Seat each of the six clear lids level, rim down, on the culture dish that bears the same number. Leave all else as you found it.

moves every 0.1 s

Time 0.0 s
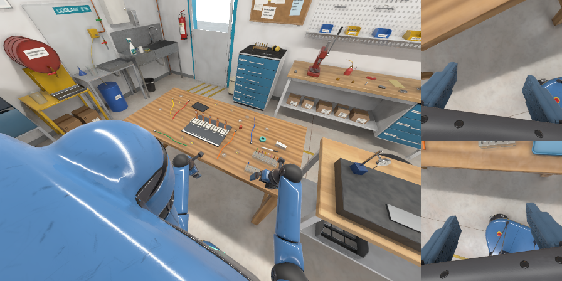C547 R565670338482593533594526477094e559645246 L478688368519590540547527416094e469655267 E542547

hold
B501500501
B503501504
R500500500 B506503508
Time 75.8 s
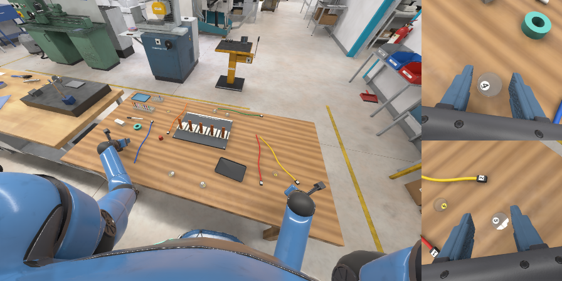C551 R602665305549578540564500423053e546650212 L355685397479566572596500527052e417637292 E508552

L500508501
L500504499
hold
hold
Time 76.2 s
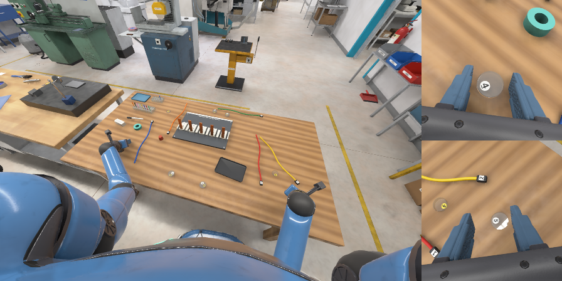C551 R602665305549578540564500423053e546650213 L355687397479566572596500528052e416637293 E508552

L500500500500500500483
hold
hold
hold
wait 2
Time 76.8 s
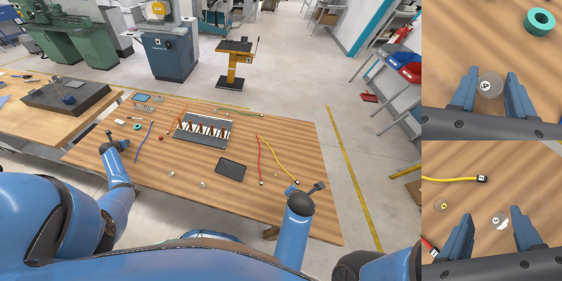C551 R602665305549578540564500423053e546650213 L355687397479566572596500528039e416637293 E508552

hold
L500500500500500500496
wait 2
L500487500
L502473499
L511463497500501500500
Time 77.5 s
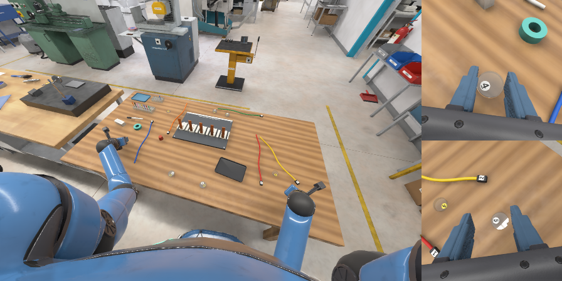C551 R602665305549578540564500423053e546650212 L356679397479566572596500527038e417637292 E508552

L524461494500503500500
L538472491500505500500
L550487488500507500500
L555497487500508500500
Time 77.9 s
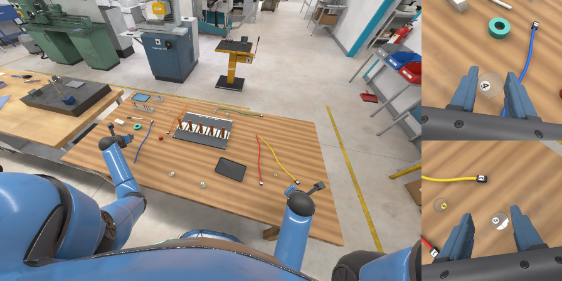C551 R602665305549578540564500423053e546650213 L374669392485566574598501520038e425644285 E508552

L556500487500509500500
L557501487500509499500
L557501487500509499500
L557501487500510500500
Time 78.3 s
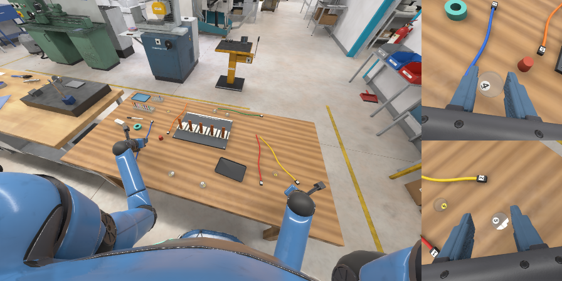C551 R602665305549578540564500423053e546650213 L398669387494566575600501507038e436650275 E508552

L557500487500511500500
L557500486500511499500
L557501486500512499500
L557501486500512499500
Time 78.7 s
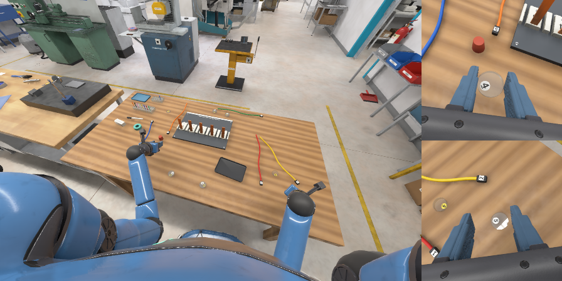C551 R602665305549578540564500423053e546650213 L423669380507566575600500490038e444652265 E508552

L557501486500512500500
L556500486500513500500
L557500486500514499500
L557500487501514499500
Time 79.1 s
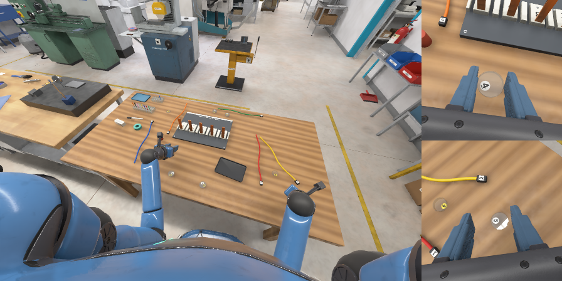C551 R602665305549578540564500423053e546650213 L445669375519566573597500474038e448653257 E508552

L557500486500514499500
L557500486500514499500
L557501486500515500500
L557500486500515500500
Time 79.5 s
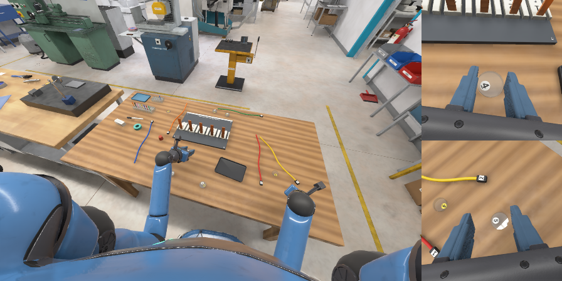C551 R602665305549578540564500423053e546650213 L473670368536566566588501452038e449654253 E508552

L557500485500515499500
L557501485500515499500
L557501485500515500500
L556500486500514500500
